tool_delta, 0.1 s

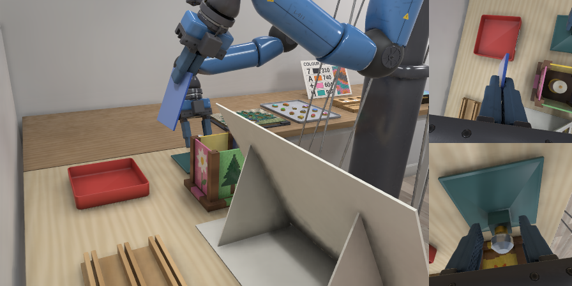R -36 377 985, 19 90 -39, 90 0 44, 52. L -64 141 734, -49 85 20, 81 36 45, 7. Base. Camera 442, 1 36 93, 100 -3 0

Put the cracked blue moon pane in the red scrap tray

R499501468500500500478 L500500500500500500493 B500500500
